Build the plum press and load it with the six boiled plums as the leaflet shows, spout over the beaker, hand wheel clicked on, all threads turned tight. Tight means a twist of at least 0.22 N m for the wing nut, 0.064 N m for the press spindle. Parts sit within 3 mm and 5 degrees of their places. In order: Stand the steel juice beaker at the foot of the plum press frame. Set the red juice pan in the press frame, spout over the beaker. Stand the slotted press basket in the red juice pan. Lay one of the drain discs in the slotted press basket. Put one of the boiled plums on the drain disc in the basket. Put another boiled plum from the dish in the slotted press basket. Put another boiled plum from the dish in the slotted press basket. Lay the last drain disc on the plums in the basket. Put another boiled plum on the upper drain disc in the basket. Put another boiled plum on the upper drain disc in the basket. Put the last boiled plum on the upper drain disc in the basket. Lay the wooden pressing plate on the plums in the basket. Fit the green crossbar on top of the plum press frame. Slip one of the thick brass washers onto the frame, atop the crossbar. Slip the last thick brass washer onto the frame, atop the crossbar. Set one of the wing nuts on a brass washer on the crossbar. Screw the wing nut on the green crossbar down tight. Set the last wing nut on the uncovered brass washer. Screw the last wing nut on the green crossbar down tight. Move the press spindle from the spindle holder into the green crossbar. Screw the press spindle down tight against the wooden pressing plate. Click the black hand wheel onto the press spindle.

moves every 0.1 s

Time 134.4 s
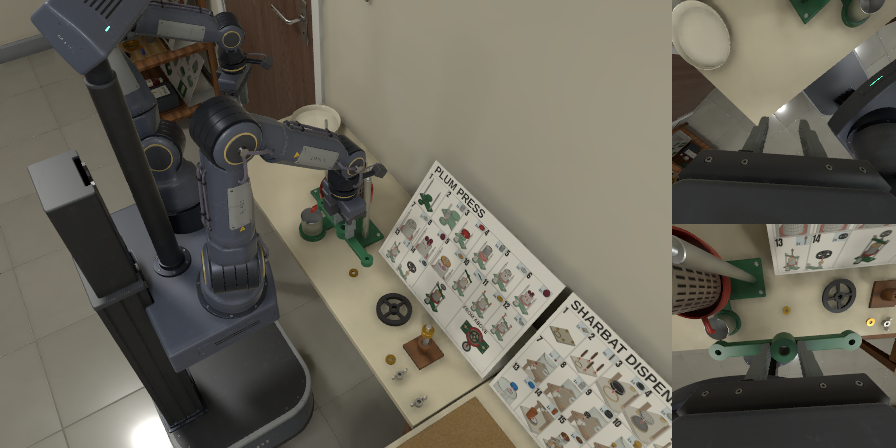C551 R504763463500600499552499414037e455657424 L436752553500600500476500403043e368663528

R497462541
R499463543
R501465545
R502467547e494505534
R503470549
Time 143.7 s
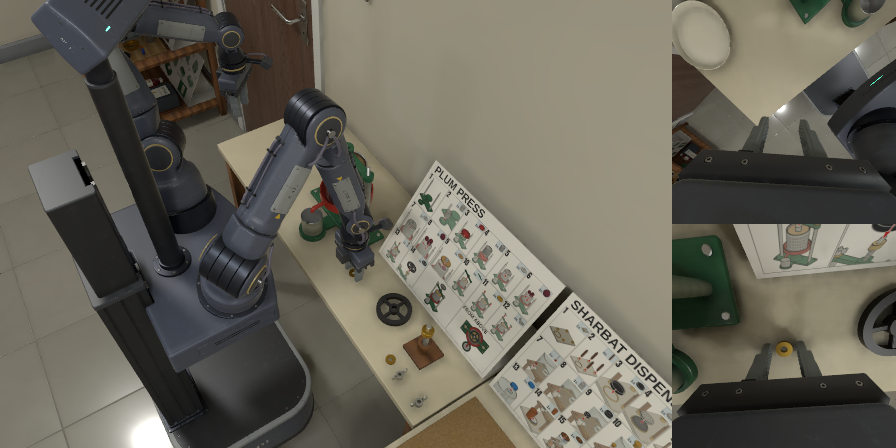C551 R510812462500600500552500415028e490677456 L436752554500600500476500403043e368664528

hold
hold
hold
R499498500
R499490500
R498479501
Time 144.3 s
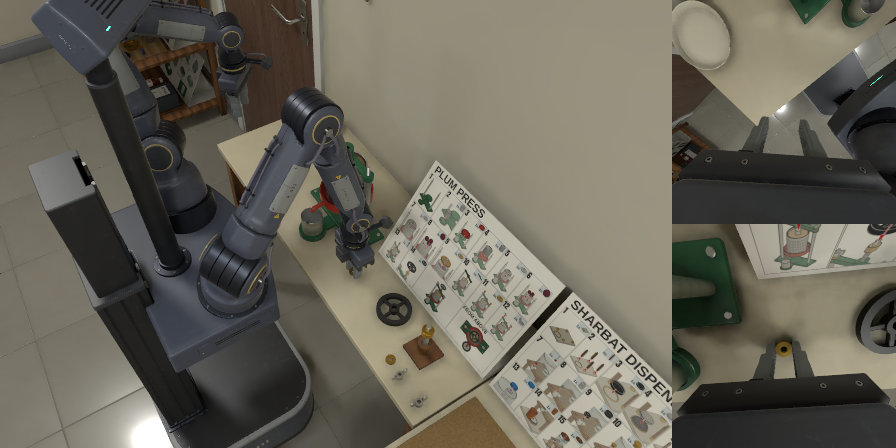C551 R510809462500600500552500415023e489677456 L436752554500600500476500403043e368664528

R493467507
R487460514
R482456520
R480454523e448479491
R479453526
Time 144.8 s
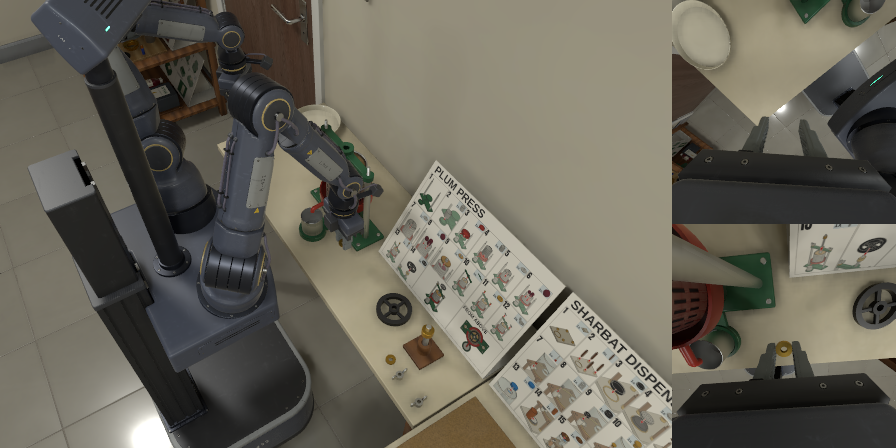C551 R503788471500600500552500414023e467665451 L436752554500600500476500403043e368664528

R479454527
R480454529
R481456529
R482456532
R484457535
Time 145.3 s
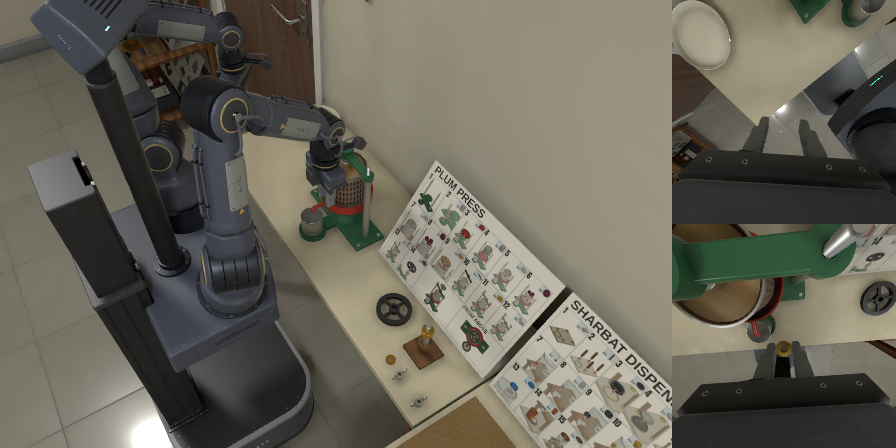C551 R493765487500600500552500415023e449659443 L436752554500600500476500403043e368663528

R488460538
R490462542
R494464545e492507521
R498466546e495510527
R503469548
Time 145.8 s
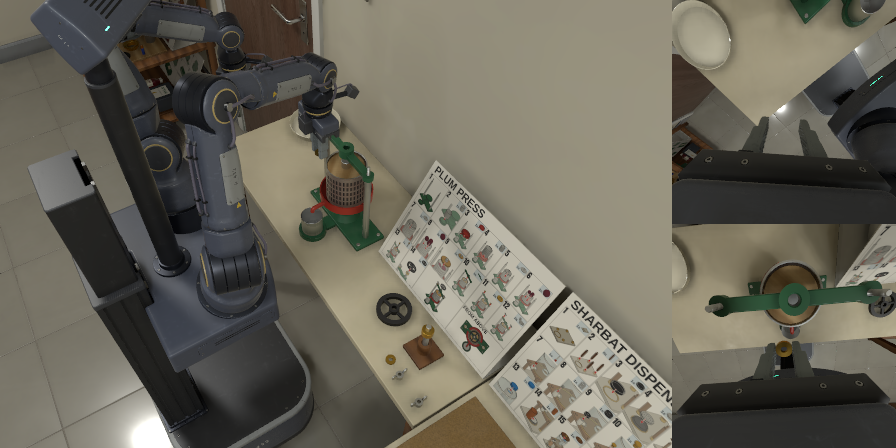C551 R490746509500600500552500415023e444662449 L436752554500600500476500403043e368664528

R506472549
R507476546
R507481541
R506489531
R504496521
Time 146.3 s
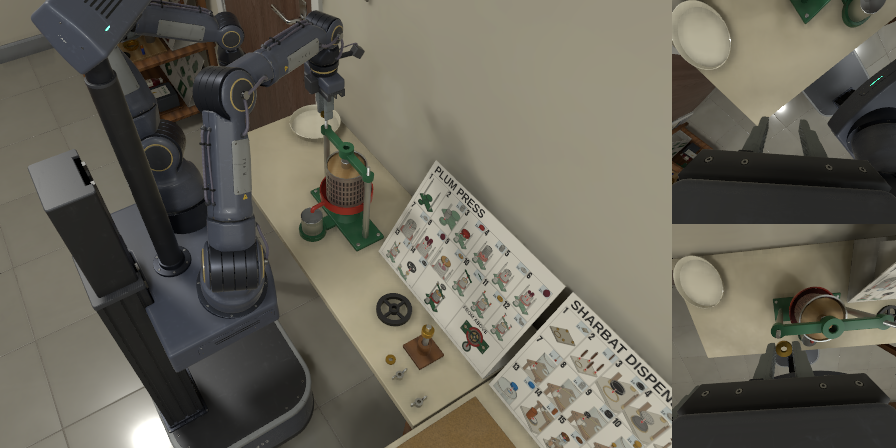C551 R493736530500600499552500415023e449669465 L436752554500600500476500403043e368664528

R502501509
R500502503
hold
R500500499
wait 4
R500499498
hold
hold
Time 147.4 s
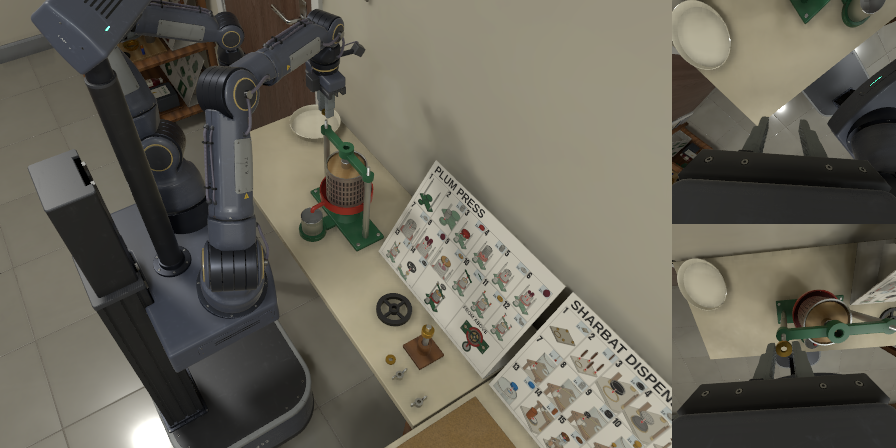C551 R493737532500600500552500415023e450671467 L436752554500600500476500403043e368664528

hold
R499502498
R499505498
R499506498
R499506498
R499508498
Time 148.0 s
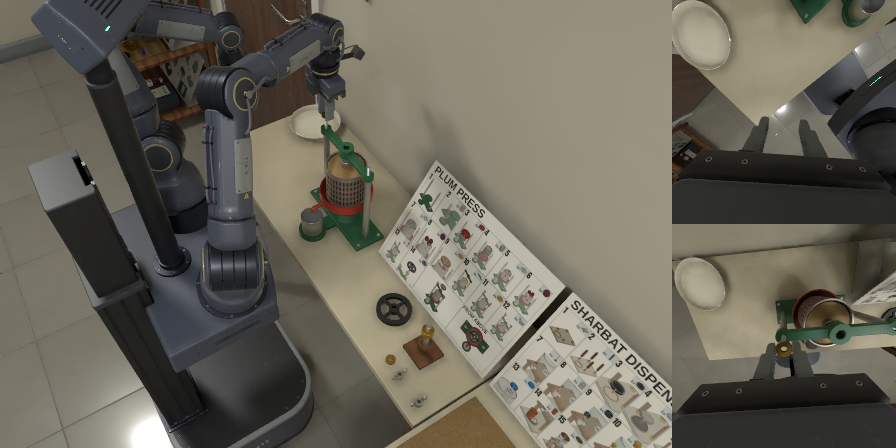C551 R493739532500600500552500414023e449671468 L436752554500600500476500403043e368664528

R499511499
R499513499
R500514499
R500514498
R500513498e497503505
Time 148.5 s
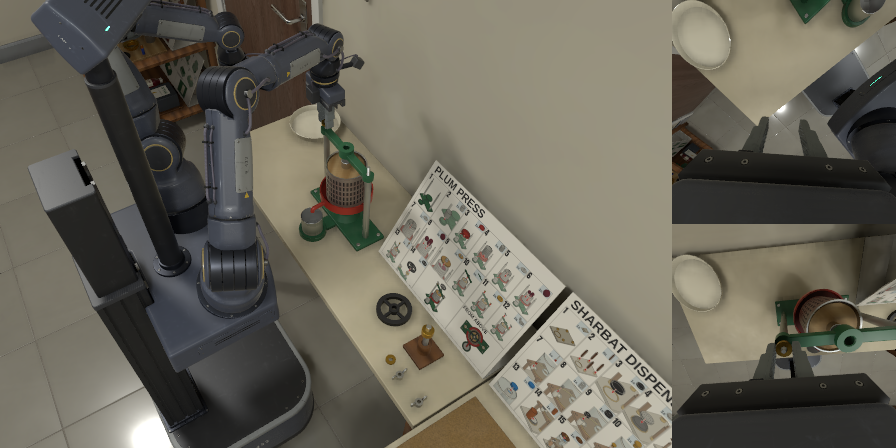C551 R493746532500600500552500415023e449672469 L436752554500600500476500403043e368664528

R500509498
R499506498
hold
hold
R499500499500500500513
hold
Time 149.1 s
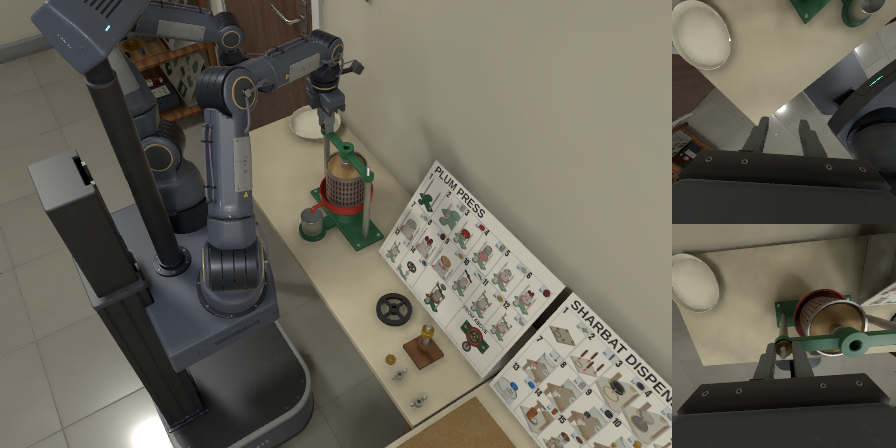C551 R493749532500600500552500415023e448673470 L436752554500600500476500403043e368664528

hold
hold
hold
hold
R500498498
R500489498
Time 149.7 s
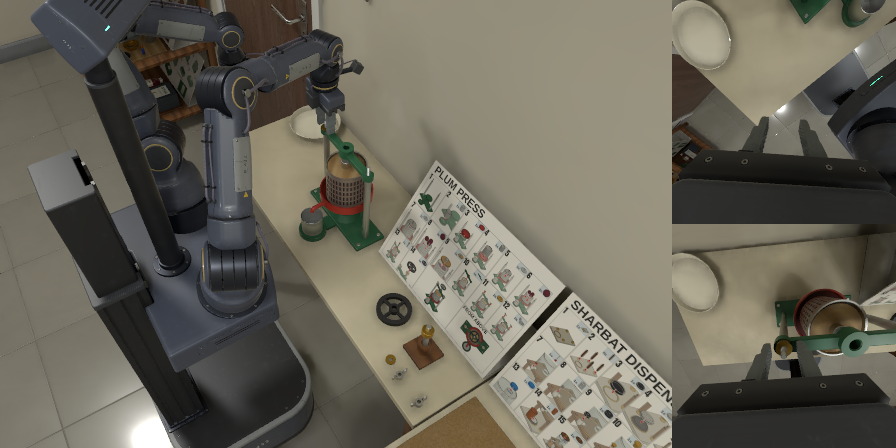C551 R493749532500600500552500415036e448673470 L436752554500600500476500403043e368664528

R500478497500501500500
R501467494500503500500
R503461489500505500500
R506467480500506500500
R508478472500506500500
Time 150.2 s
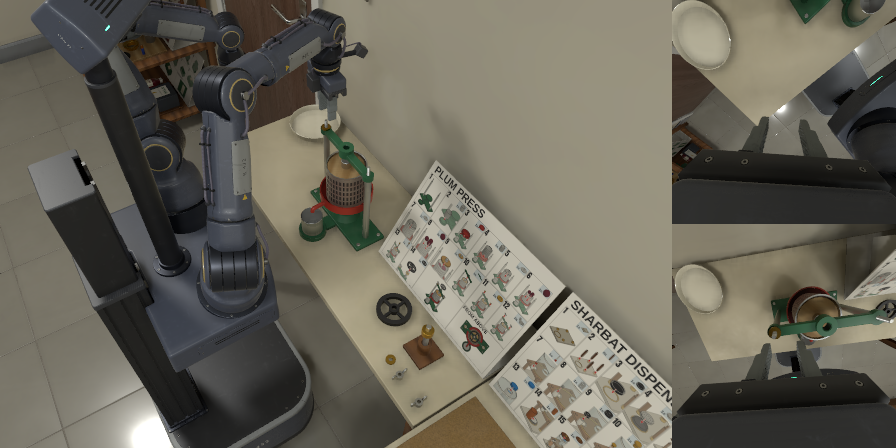C551 R495733526500600500546500411036e449669464 L436752554500600500476500403043e368664528

R511492461500506500500
R514503454500506500500e497486472
R514513450500507500500e497487472
R514519449500508500500e499488473
R514522449500507500500
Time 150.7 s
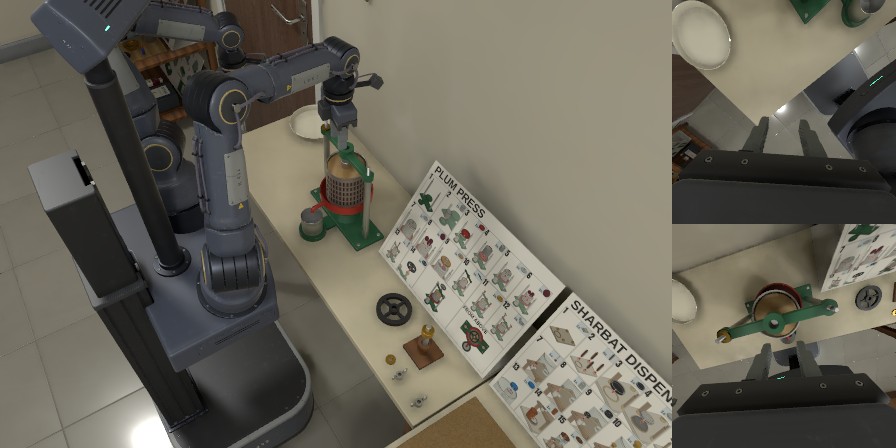C551 R502738503500600500534500406036e448662450 L436752554500600500476500403043e368663528

R513522450500507500500
R512522451500507500500
R511522450499508500500
R510523450499508500500
R509523451500507499500e504497479
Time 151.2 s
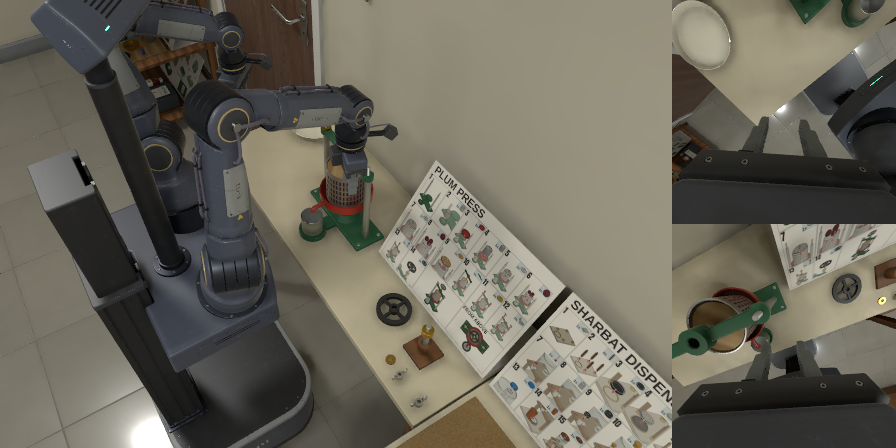C551 R508750478499600500522500402036e451658437 L436752554500600500476500403043e368663528

R510524449500507499500
R511523449500507500500
R512523450500508500500
R513522452499508500500
R513522451499508500500
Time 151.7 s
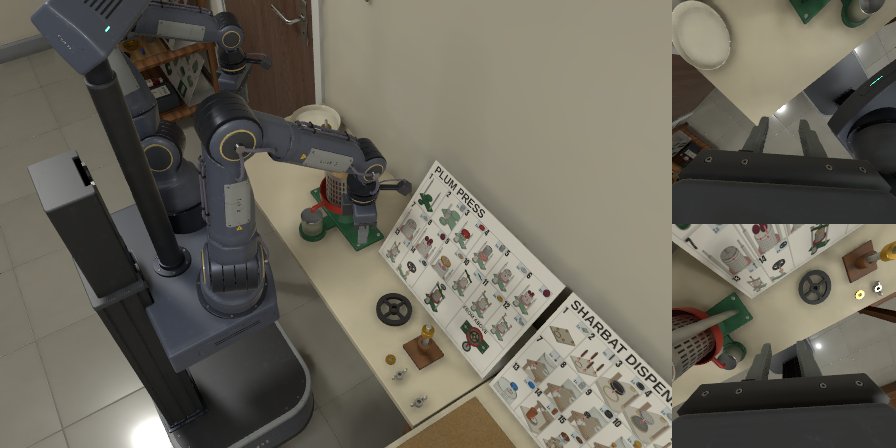C551 R514762453499600500508500400036e456657427 L436752553500600500476500403043e368664528

R514521452500507500500
R514522450500507499500
R515521451499507499500
R514522452499507500500e523505501
R515523452500508500500e528507502
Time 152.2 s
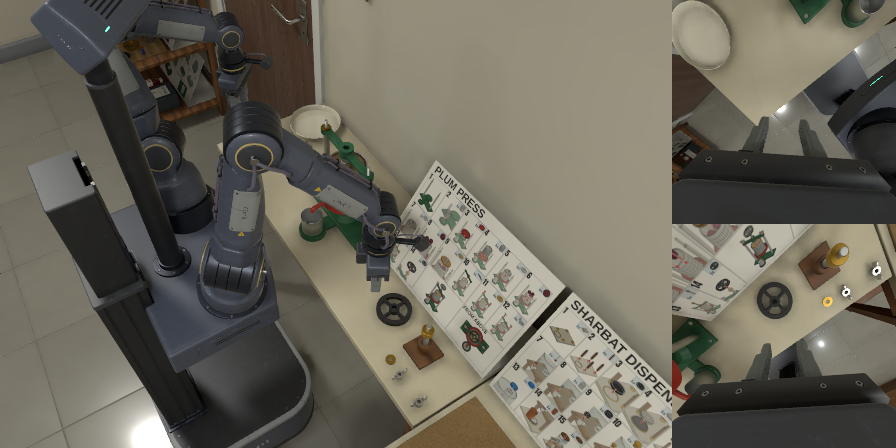C551 R522774428499600500496500400036e467659423 L436752553500600500476500403043e368664528

R515525454500507499500
R515528454500507499500
R513531457500507500500
R512534460500508500500
R509537467499507499500
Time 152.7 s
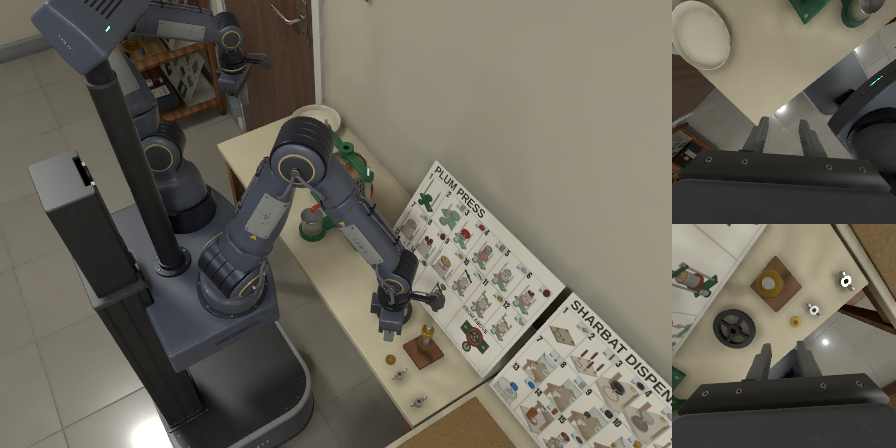C551 R529790406499600500483500402036e486666422 L436752553500600500476500403043e368664528

R506537475499507499500
R503529486500505500500
R501519494500503500500
R500511498
R500506499500501499500
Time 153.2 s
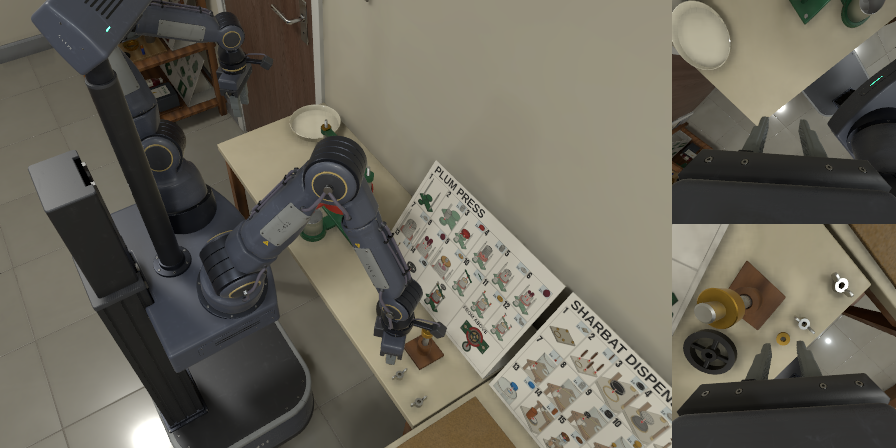C551 R531802401500600500477500403036e499674420 L437752553500600500476500403043e368664528

hold
hold
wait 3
R498500500
hold
hold
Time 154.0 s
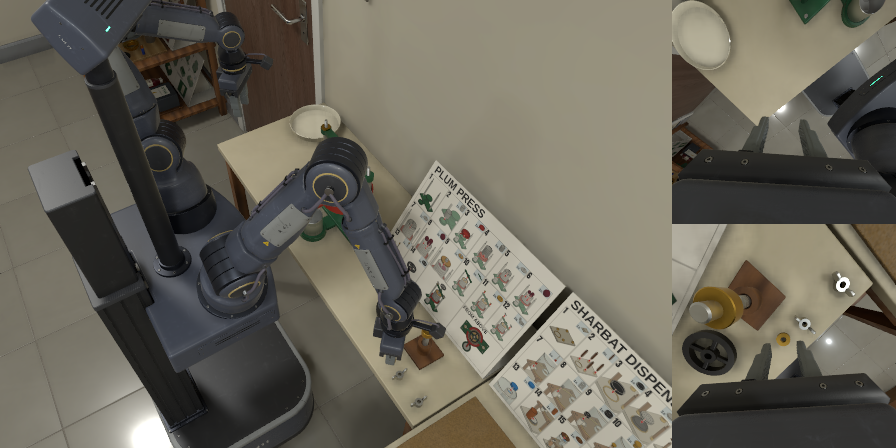C551 R530803401500600500476500403036e500675420 L436752553500600500476500403043e368664528

R499499500
hold
R499500500
R499506500
R499513501
R499517500
R500517500
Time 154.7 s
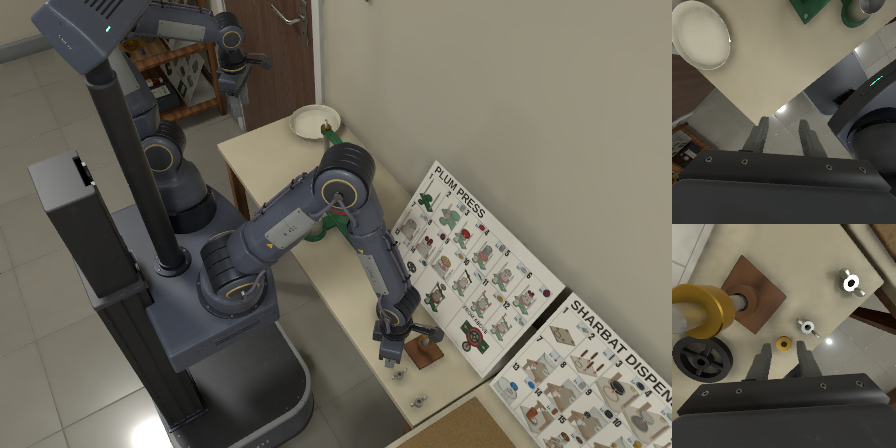C551 R530808401500600500476500403036e503677419 L437752553500600500476500403043e368664528

R500512500
R499507500
hold
R499501500
hold
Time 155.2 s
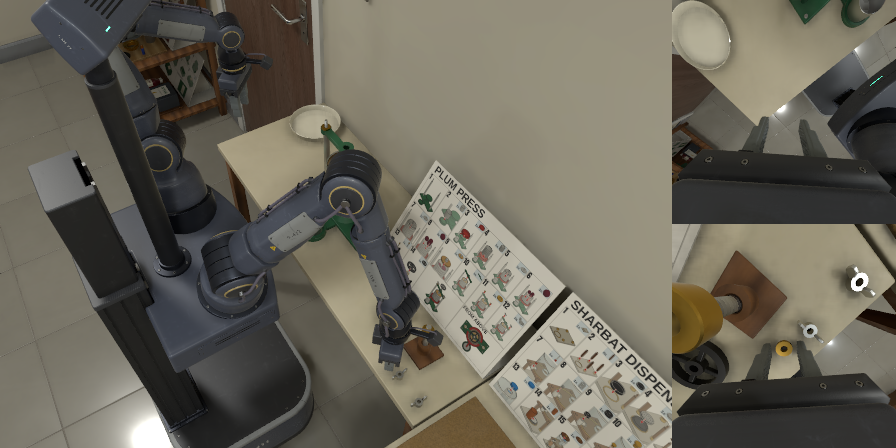C551 R530811401500600500476500403036e506680418 L436752553500600500476500403043e368664528

hold
R499499500500500500464
hold
hold
hold
hold
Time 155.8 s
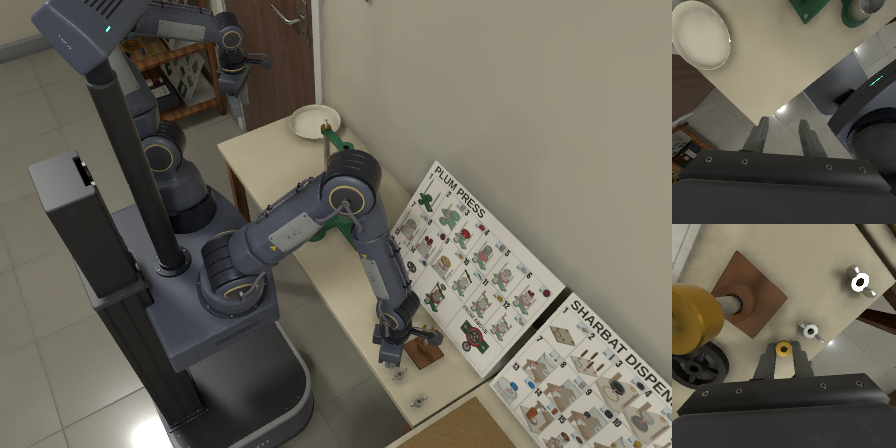C551 R530811401500600500476500403022e506680418 L437752553500600500476500403043e368664528

hold
R499498499
R499489500
R499478502
R497466511500497500500
R495459521500493500500
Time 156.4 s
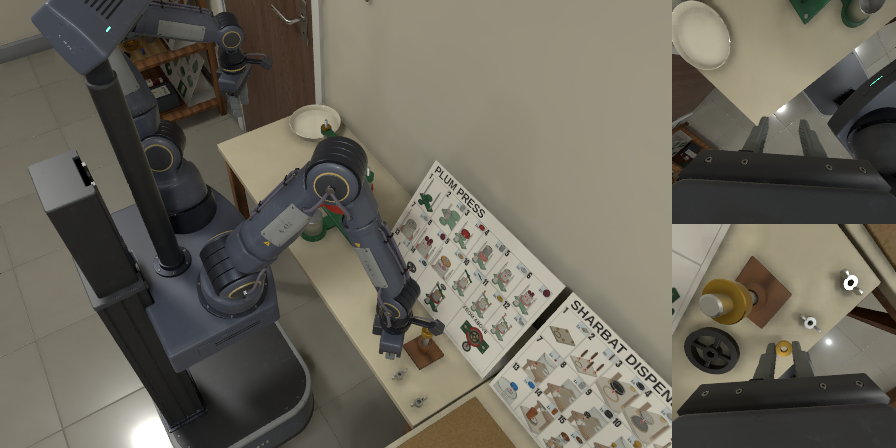C551 R530801404500600500479500402022e500675420 L436752553500600500476500403043e368664528

R493457530500490500500e459473518
R493458535500489500500
R492460539500489501500
R492462539500489501500
R492463540500489500500
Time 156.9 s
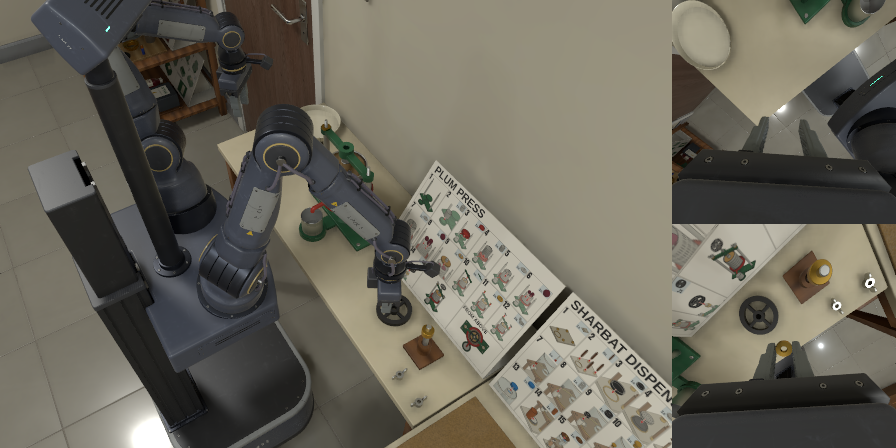C551 R526780423500600500498500400022e478663426 L436752553500600500476500403043e368664528

R492463542500489500500
R492464542500489500500
R493464543500489500500e475493498
R493465543500489500500e480495501
R494465545500489500500e484497504
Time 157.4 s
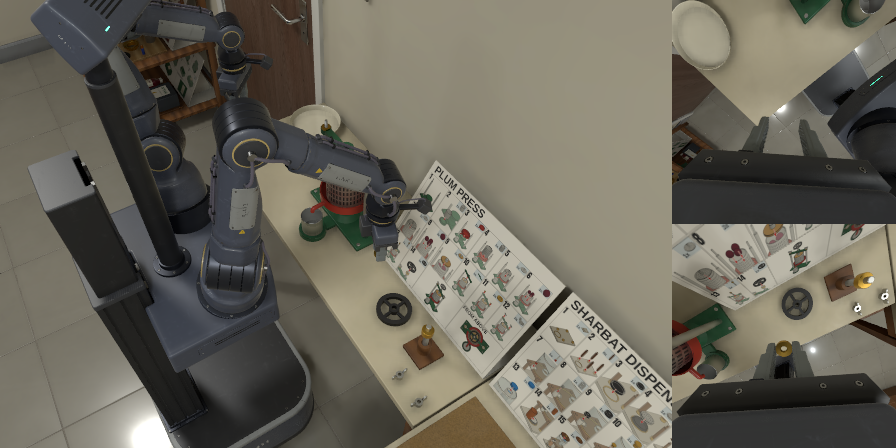C551 R523762445500600500517500402022e463658425 L436752553500600500476500403043e368663528

R495467544500489500500
R496468546500489500500
R495470546500489501500
R495470548501489501500
R495472546501489500500
